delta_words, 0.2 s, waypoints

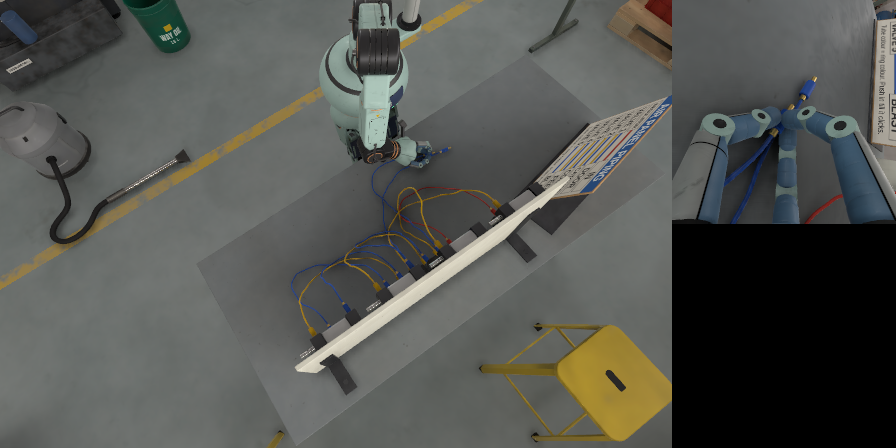R 215 1217 731, 78 58 25, 53 -40 -75, 5, tips 0 -12 145, 6 3 143, -9 10 146. Base. Camera 2083, -8 93 36, 100 8 0

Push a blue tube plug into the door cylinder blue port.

R up 5 close 5t500504498i497499498m506492496
